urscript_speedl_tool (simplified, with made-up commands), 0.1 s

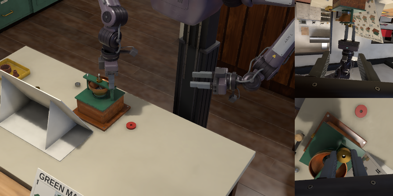R -109 1023 1335, 0 100 0, 12 0 -99, 25. L 206 972 1303, -97 12 21, -21 0 -98, 53. Base. Camera 1200, 2 63 77, 100 -3 0

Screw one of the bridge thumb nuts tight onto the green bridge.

right: speedl(in_tool([0.000, 0.000, 0.000, -0.03, 0.01, 0.16]), a=5)
right: rq_move(218)
left: speedl(in_tool([0.000, 0.000, 0.000, 0.00, 0.00, 0.00]), a=5)
left: rq_move(133)
set_base([0.000, 0.000, 0.00])
